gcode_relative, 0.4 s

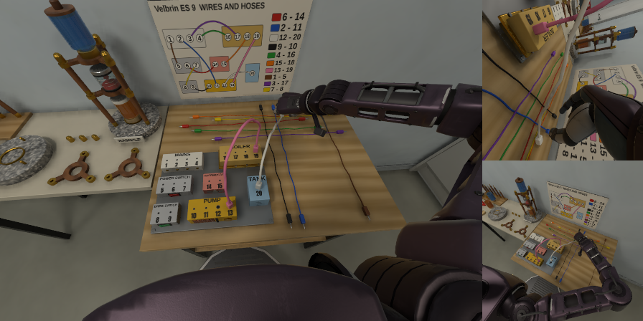R 564 -192 98, 56 -17 -81, 29 96 0, 17, tips 13 18 104, 13 60 105, 5 36 62, -8 34 56, -18 33 50. Base. Head -5 57. Camera 120 -8 517, 54 -4 -84, -8 -100 0

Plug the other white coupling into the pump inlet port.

G91 G1 X59.6 Y-17.3 Z-32.5 A-2.9 B-7.8 C-4.8 S17.5
